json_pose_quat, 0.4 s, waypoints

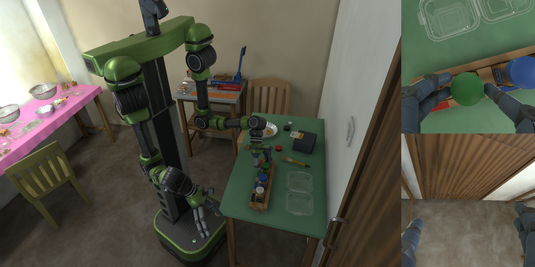R 524 -299 241, 69 -13 -72, 27 -87 41, 126, tips 0 -75 146, 12 74 147, -12 74 147. L 475 189 109, 37 7 -93, 1 -100 -7, 43, tips 0 30 145, 12 -31 146, -12 -30 146. Base. Camera 919 -687 1091, -57 56 -61, 76 64 -11
{"right": {"position": [0.524, -0.299, 0.241], "rotation": [0.149, 0.903, 0.207, 0.345], "gripper": 0.126, "thumb": [0.000, -0.075, 0.146], "index": [0.012, 0.074, 0.147], "middle": [-0.012, 0.074, 0.147]}, "left": {"position": [0.475, 0.189, 0.109], "rotation": [0.036, -0.982, 0.004, -0.187], "gripper": 0.043, "thumb": [0.000, 0.030, 0.145], "index": [0.012, -0.031, 0.146], "middle": [-0.012, -0.030, 0.146]}, "base": [0.000, 0.000, 0.000]}

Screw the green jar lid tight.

{"left": {"position": [0.477, 0.188, 0.109], "rotation": [0.120, -0.866, -0.460, -0.151], "gripper": 0.044}}
